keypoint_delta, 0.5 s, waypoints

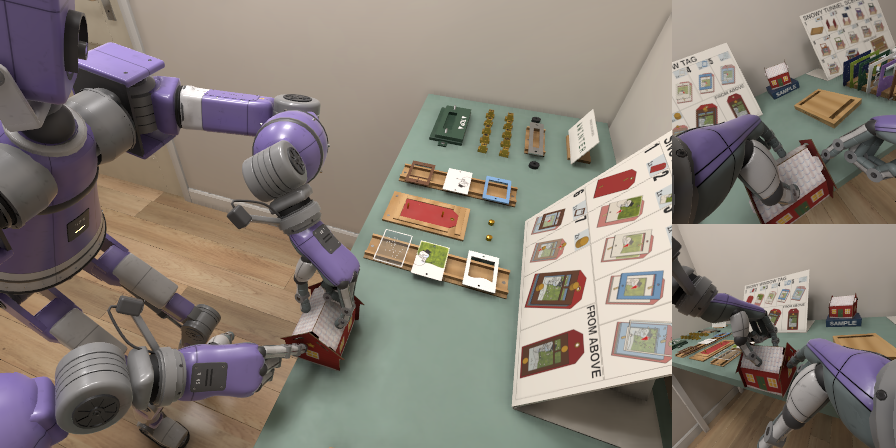R -105 526 301, 25 70 66, 96 -12 -24, 71, tips 15 -12 123, 16 105 123, 6 43 75, -10 40 66. L -19 504 339, -10 97 -24, -88 2 47, 27, tips 15 -17 124, 16 -75 125, 6 -44 73, -10 -40 65. Base. Camera 581, 0 69 73, 100 0 0

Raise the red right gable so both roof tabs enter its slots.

R502501506505499499496500501i500500501m500500500r500500500 L500502500504501499496501503t500498500i500502500m500500500r500500500 B500500500
